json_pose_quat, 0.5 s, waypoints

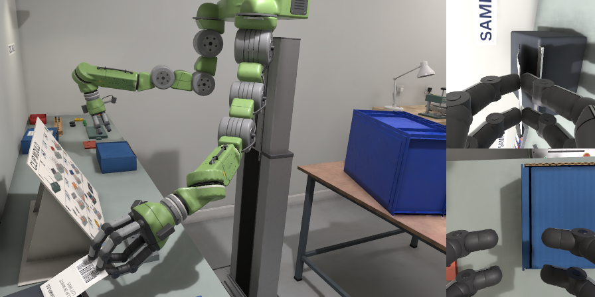R 506 -288 105, -26 0 -96, 0 100 0, 34, tips 18 -25 131, 18 25 130, -18 25 131, -18 -25 131. L 629 662 113, 90 24 -37, -36 -9 -93, 0, tips 19 5 146, 18 -7 145, -18 -5 145, -18 7 146. Base. Camera 676 1244 505, -41 -86 -29, -91 42 5
{"right": {"position": [0.506, -0.288, 0.105], "rotation": [0.133, -0.001, -0.991, 0.001], "gripper": 0.034, "thumb": [0.018, -0.025, 0.131], "index": [0.018, 0.025, 0.130], "middle": [-0.018, 0.025, 0.131], "ring": [-0.018, -0.025, 0.131]}, "left": {"position": [0.629, 0.662, 0.113], "rotation": [0.448, -0.656, 0.504, -0.340], "gripper": 0.000, "thumb": [0.019, 0.005, 0.146], "index": [0.018, -0.007, 0.145], "middle": [-0.018, -0.005, 0.145], "ring": [-0.018, 0.007, 0.146]}, "base": [0.000, 0.000, 0.000]}

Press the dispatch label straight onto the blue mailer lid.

{"right": {"rotation": [0.133, 0.000, -0.991, -0.002], "index": [0.018, 0.025, 0.131]}, "left": {"position": [0.563, 0.569, 0.147], "rotation": [0.377, -0.645, 0.580, -0.326], "thumb": [0.019, -0.002, 0.142], "index": [0.018, 0.005, 0.139], "middle": [-0.018, 0.003, 0.141], "ring": [-0.018, 0.001, 0.144]}, "base": [0.000, 0.000, 0.001]}
